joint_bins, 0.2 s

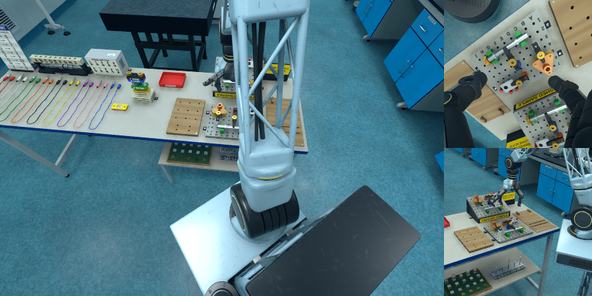R joints 14 18 -14 119 6 43 -48, 545 -240 255, 0 0 -100, 96 27 0, 99, tips 0 -62 176, 30 122 159, 0 60 178, -30 123 159. Torso joints 626. Camera -3 165 877, 44 -29 -85, -55 -83 0

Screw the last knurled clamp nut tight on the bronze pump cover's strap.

done
